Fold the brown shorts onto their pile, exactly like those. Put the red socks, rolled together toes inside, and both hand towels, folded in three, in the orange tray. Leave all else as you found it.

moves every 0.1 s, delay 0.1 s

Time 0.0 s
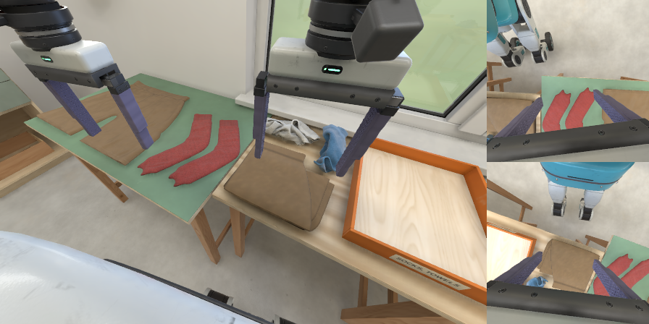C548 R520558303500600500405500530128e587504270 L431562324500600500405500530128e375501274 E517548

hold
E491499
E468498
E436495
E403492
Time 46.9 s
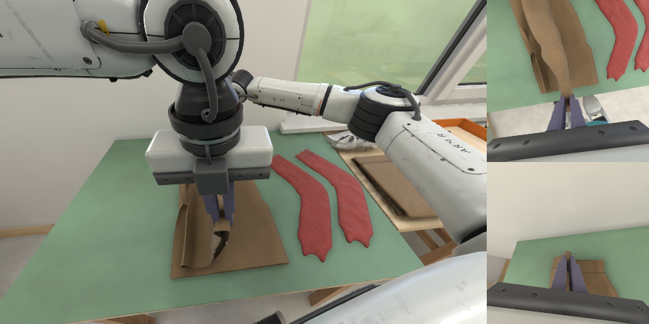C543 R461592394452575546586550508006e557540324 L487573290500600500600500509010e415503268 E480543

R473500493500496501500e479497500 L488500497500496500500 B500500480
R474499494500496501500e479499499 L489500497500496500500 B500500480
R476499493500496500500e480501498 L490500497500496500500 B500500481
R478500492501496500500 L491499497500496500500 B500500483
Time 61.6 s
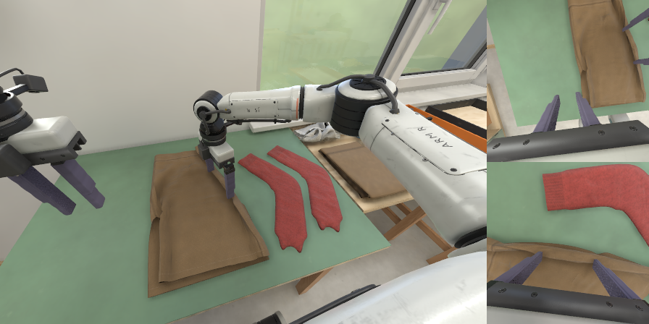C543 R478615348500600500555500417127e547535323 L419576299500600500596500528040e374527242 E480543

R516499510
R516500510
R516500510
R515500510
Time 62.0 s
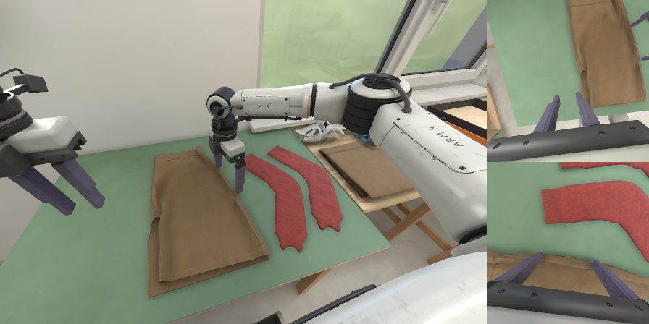C543 R485614352499600499555500417127e553535324 L419576299500600500596500528040e374527242 E480543

R515501510
R513501509
R511501507
R508501505
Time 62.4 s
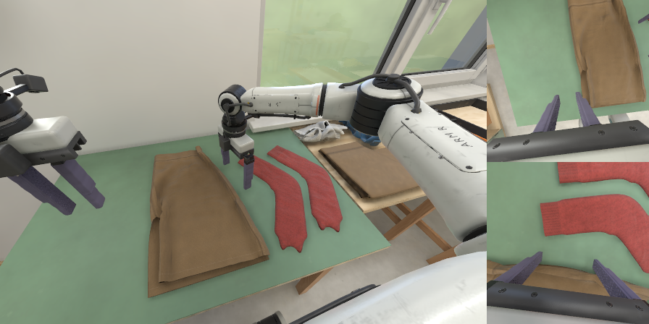C543 R491614357500600499555500417127e557535324 L419576299500600500596500528040e374527242 E480543

R506501504
hold
R501500501
hold
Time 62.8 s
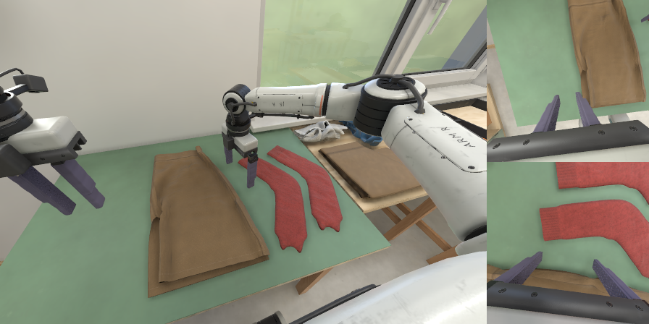C543 R493615358500600499555500417127e559536324 L419576299500600500596500528040e374527242 E480543

hold
R500498500500501500500 L501501501500502500500
R500496499500501500495 L502503503500505500504
R500494498500502500500 L504505504500508500500
R500493497500502500489 L505506505500510500508
R499492497500502500500 L506507506500512500500
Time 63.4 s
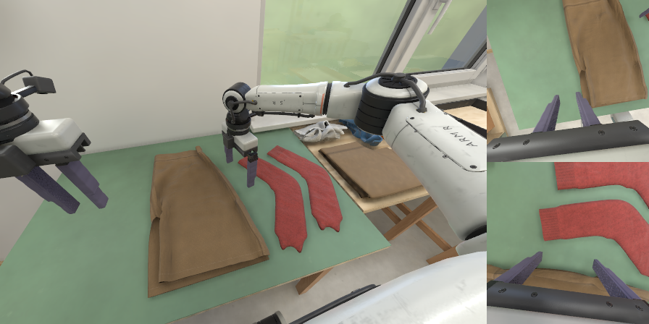C543 R493613358500600500554500416122e559535324 L420577300500600500598500521044e375528243 E480543

R499491496500503499495 L507508507500515500504
R499491495500504499500 L507509508500516500500
R499491495500503500494 L507509508501515500503
R499492495500503500500 L507509508501515500500
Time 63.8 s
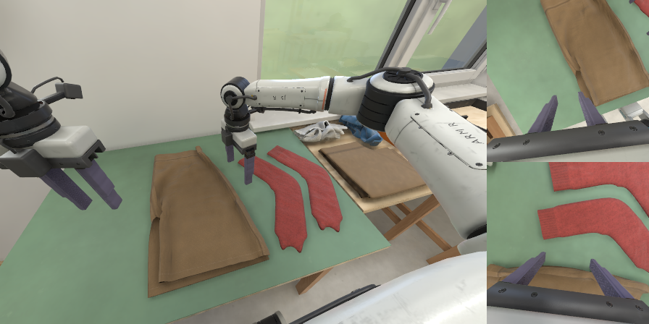C543 R493609356500600500550500413111e559533323 L423581303500600500600500499052e377529247 E480543

R499494494500503500495 L507509508500515500504
R498495494500503500500 L506509508500515500500
R499496494500503500497 L506509507500515500503
R498498493500503500500 L507509507500516500500
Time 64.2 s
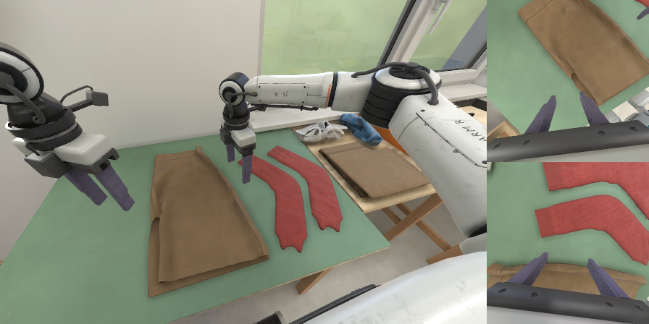C543 R492606353500600500546500411100e560531323 L426585307500600500597500476059e379531250 E480543

R498500493500503500500 L507508508500516500500
R498500491500503500500 L507507509501515500500
R499500490500503500495 L506507509501515500505
R498500489500503500500 L506507509500515500500
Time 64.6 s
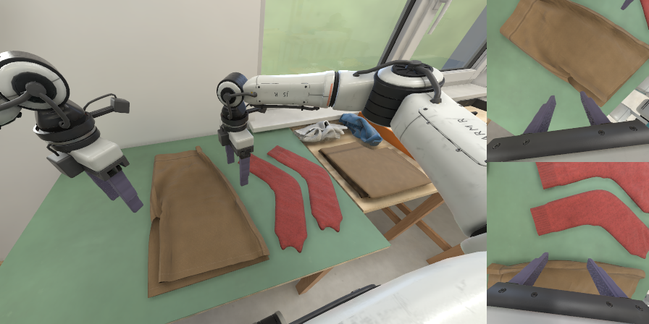C543 R491606349500600500541500409092e561530323 L429589311500600500587500451067e382534254 E480543

R497500488500503500500 L506507509500515500500
R497499487500503500500 L506506509500515500500
R497499487499503500495 L506506509500515500505
R496500487499502500500 L506507509500515500500
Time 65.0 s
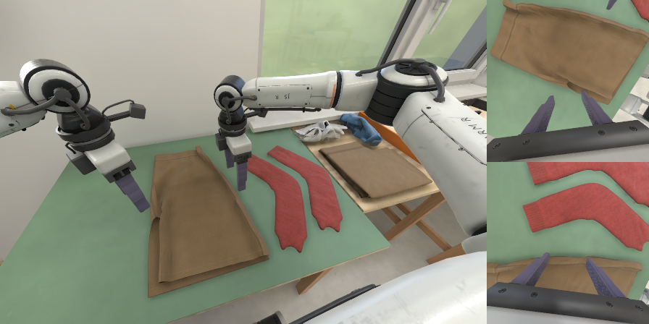C543 R490606344500600501537500407087e561530323 L432592315500600500573500432072e385535258 E480543

R495500487500502500500 L506509508501516500500
R496500488500503500500 L506509507501516500500
R496500490500503500495 L506509507500515500505
R495500491500503500500 L506511507500515500500
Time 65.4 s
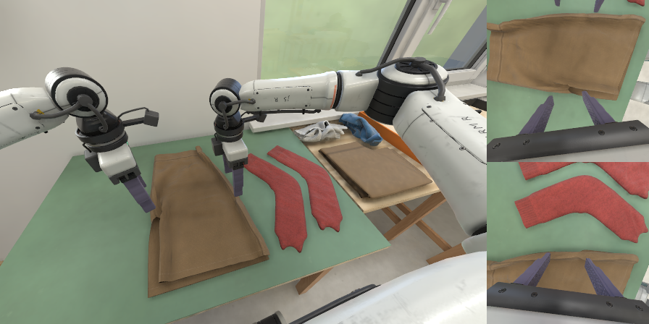C543 R488606339500600500533500406082e561529323 L435595318500600500554500416077e388537261 E480543

R495500492500503500500 L506513506500515500500
R495500493500502500500 L506514504500515500500
R495501495500502500500e494497500 L506516503500514500500
R495507497e495499500 L505520503500509500500
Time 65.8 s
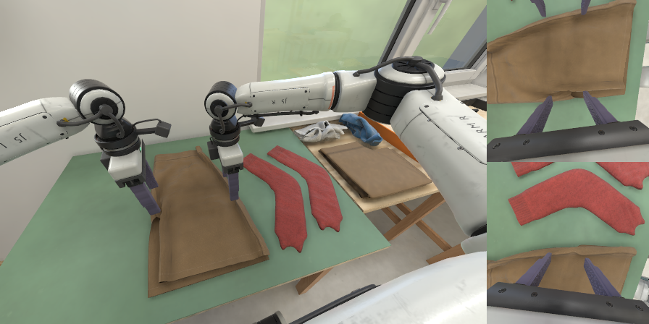C543 R486606336500600501529500404082e559529323 L437600320500600500536500407077e389539263 E480543

R496513498499501500497 L504523502501504500503
R497516499 L503522501
R498514499 L502519500
R499509500 L501511500
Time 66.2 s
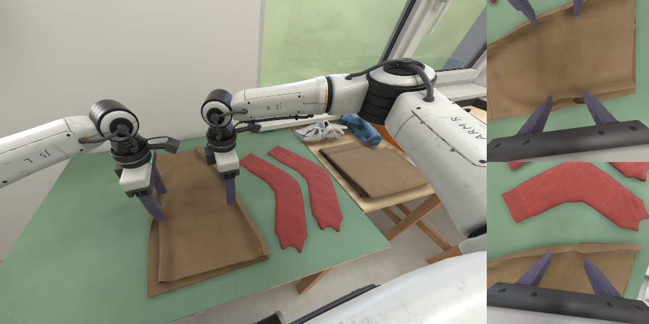C543 R484610335501600500528500404082e557530323 L439610321500600500528500404077e391543263 E480543

hold
hold
hold
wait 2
R500502500 L500502500
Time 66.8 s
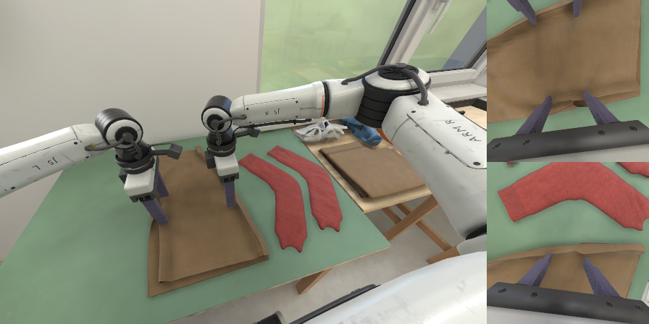C543 R484612335501600500528500404079e557531323 L439612321500600501528501404080e391545263 E480543

R500505500 L500506500499500500500
R500510499 L500510500
R500512499501500501500 L501511500
R500510500 L501510500
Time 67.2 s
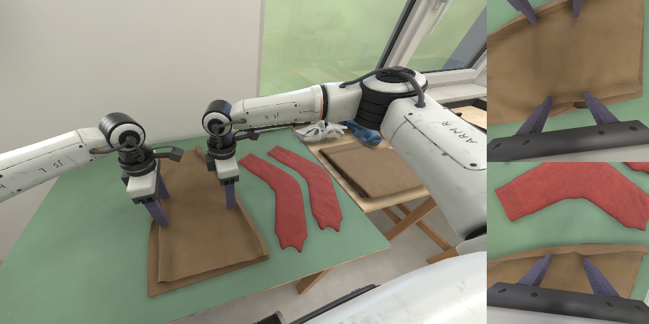C543 R484616334500600500528500404079e557533324 L439616321500600500528500404080e391546264 E480543

R500507500 L500507500500500499497
hold
L500501500500500500500
L500500500500500501496
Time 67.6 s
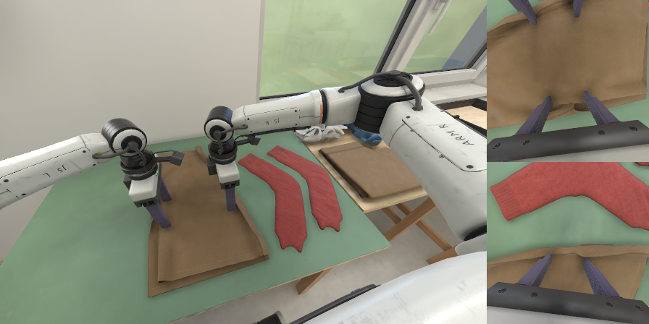C543 R484618334500600501528501404079e557534324 L439618321501600500528499404080e391547263 E480543

hold
L500500501500500500503
hold
hold
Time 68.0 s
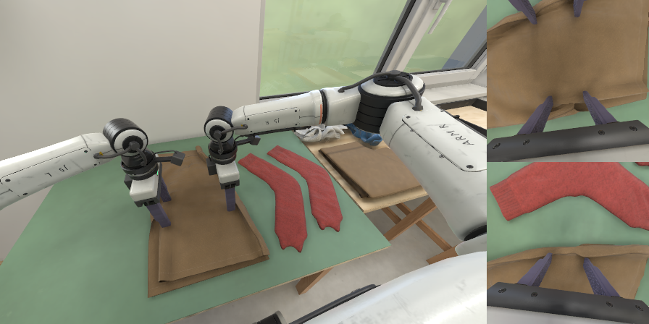C543 R484618334500600501528501404079e557534324 L439618321500600499528500404076e392547264 E480543

hold
R500501500 L500501500
R500503500 L500503500
L500504500
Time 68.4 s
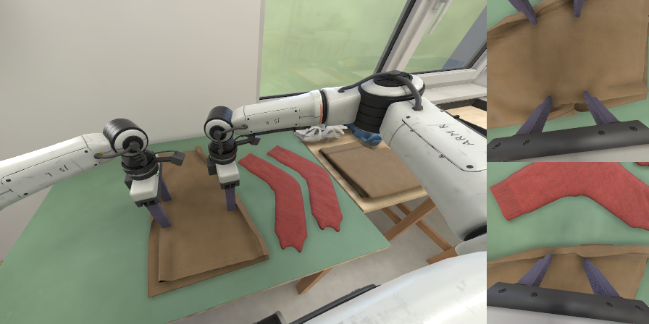C543 R484618334500600501528501404079e557534324 L439619321500600499528499404079e392548264 E480543

R500502501 L500504500
R500502501 L500504500
R500503500 L500505500
R500503500 L500505500
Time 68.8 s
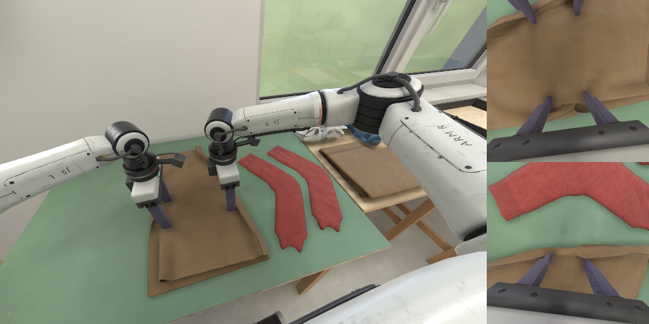C543 R484619335500600501528501404079e557535324 L439620322500600500528500404079e392548264 E480543

R500503500 L500505499
R500503500
R500504500
R500504500499500500493 L500505500499500500490
R500504500 L500505500499500500490
